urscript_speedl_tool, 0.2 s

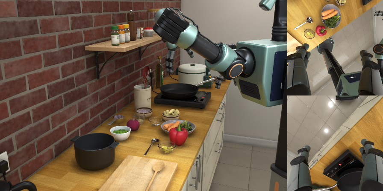R 540 512 1884, 0 100 0, -92 0 -40, 126, tips 0 -75 146, 12 74 147, -12 74 147. L 173 266 1400, 28 92 25, 76 -38 53, 126, tips 0 75 145, 12 -74 147, -12 -74 147. Camera 1615, -1 29 96, 100 2 0

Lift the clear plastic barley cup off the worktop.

speedl(in_tool([0.000, 0.000, 0.000, 0.00, 0.00, 0.00]), a=5) # right
rq_move(0) # right
set_thumb([0.000, 0.000, 0.000]) # right
set_index([0.000, 0.000, 0.000]) # right
set_middle([0.000, 0.000, 0.000]) # right
speedl(in_tool([0.076, 0.104, 0.127, -0.73, 0.05, -0.52]), a=5) # left
rq_move(0) # left
set_thumb([0.000, 0.000, 0.000]) # left
set_index([0.000, 0.000, 0.000]) # left
set_middle([0.000, 0.000, 0.000]) # left
